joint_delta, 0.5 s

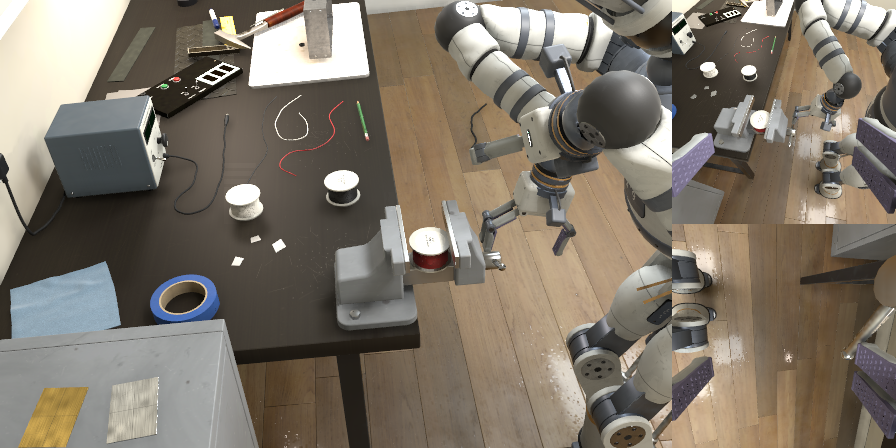R joints 125 9 71 138 -105 -78 -139, 254 -23 754, 26 1 -97, 97 0 26, 120. L joints 150 72 99 98 147 92 -29, 321 223 1137, 12 -77 -63, -98 -17 3, 120. Torso joints 386. Camera 527 970 1639, 3 -78 -62, -99 4 -10

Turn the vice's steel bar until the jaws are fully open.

R385359440320426518498500 L500500500497500502499500
